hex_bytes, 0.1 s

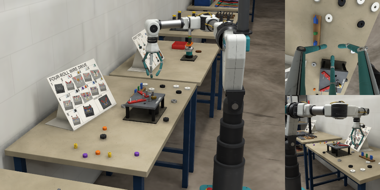R 54 781 2444, 0 100 -1, 78 0 -62, 45, tips 0 -29 199, 25 15 199, -25 14 199. Base. Camera 927, 0 35 94, 100 1 0

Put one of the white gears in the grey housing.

8D2739861802804845BD9800800800800800800800800800800800800
